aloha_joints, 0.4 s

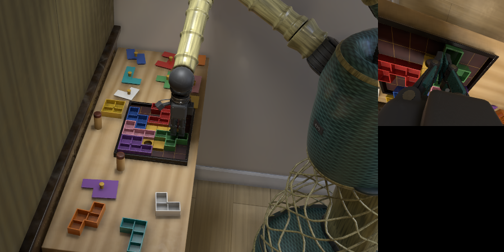R joints 126 46 44 121 -77 -64 -96, 628 -219 47, 0 -1 -100, 38 92 -1, 2. Torso joints 542. Camera 1086 1117 1291, -27 -71 -65, -95 29 7
[2.192, 0.807, 0.775, 2.109, -1.349, -1.112, -1.668, 0.02, 0.542]

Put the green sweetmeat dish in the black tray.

[2.183, 0.803, 0.769, 2.107, -1.359, -1.099, -1.664, 0.00, 0.542]
